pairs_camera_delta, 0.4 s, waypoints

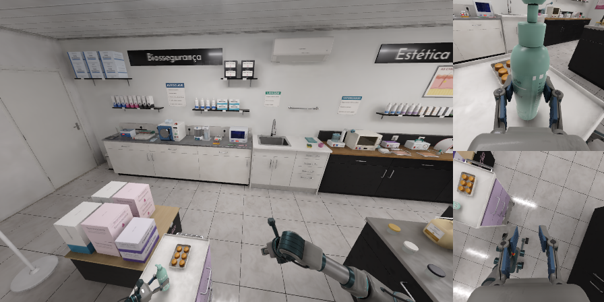R 187 435 663, -11 60 79, 97 -10 21, 40. L -353 710 849, 64 -16 75, 76 28 -59, 50. Base. Head 0 25. Camera 1892, 0 -90 -43

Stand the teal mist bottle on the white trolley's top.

R: position x=+0 y=+0 z=+0 | L: position x=+0 y=+6 z=+3 grip=-10 | base forward=+0 left=+0 turn_left=+0.0 | head pan=+0.0 tilt=+0.1
